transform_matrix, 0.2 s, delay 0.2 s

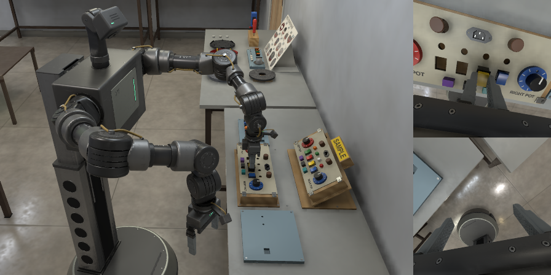R 535 -404 179, 0 0 -100, -32 -95 0, 110. L 605 124 83, 0 0 -100, 22 -97 0, 18. Camera 739 -1207 1069, -20 82 -54, 97 24 0
right matrix: 0.946 -0.325 0.004 0.535 -0.325 -0.946 -0.002 -0.404 0.004 0.001 -1.000 0.179; gripper: 0.110
left matrix: 0.975 0.223 0.003 0.605 0.223 -0.975 0.001 0.124 0.003 -0.001 -1.000 0.083; gripper: 0.018

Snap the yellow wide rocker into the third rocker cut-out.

right matrix: 0.945 -0.326 0.004 0.535 -0.326 -0.945 -0.002 -0.404 0.004 0.001 -1.000 0.179
left matrix: 0.975 0.222 0.004 0.605 0.222 -0.975 0.001 0.124 0.004 0.000 -1.000 0.072; gripper: 0.000
